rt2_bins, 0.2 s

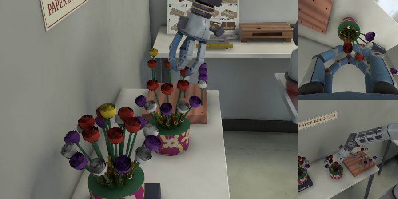R 749 305 213, 34 17 -92, -51 86 -3, 21, tips 18 -19 146, 18 18 146, -18 9 142, -18 -7 143. Camera 705 1178 575, 14 -87 -47, -99 -13 -5

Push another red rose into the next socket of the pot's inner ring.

0 127 122 142 128 128 128 211 128 127 128 128 129 128 128 129 128 128 127 128
